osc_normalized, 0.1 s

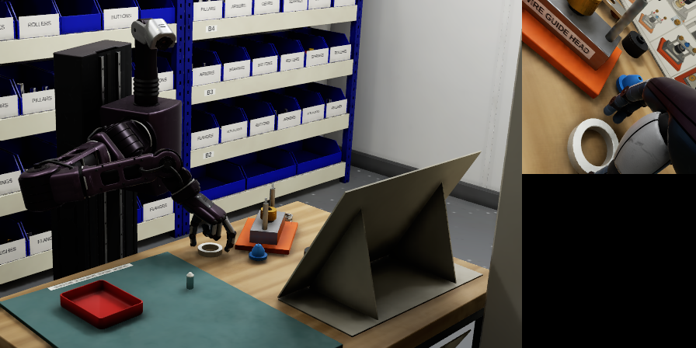R 397 -312 22, 0 0 -100, 98 22 0, 63, tips 12 1 105, 20 77 105, 5 77 105, -8 34 54, -18 32 49. Base. Camera 1176 -1876 759, -37 87 -31, 91 40 4

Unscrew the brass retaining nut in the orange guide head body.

[0.021, 0.036, 0.118, 0.001, -0.001, -0.109, -0.58, 0.000, 0.000, 0.000, 0.000, 0.000, 0.000, 0.000, 0.000, 0.000, 0.000, 0.000, 0.000, 0.000, 0.000, 0.000, 0.000, 0.000, 0.000]
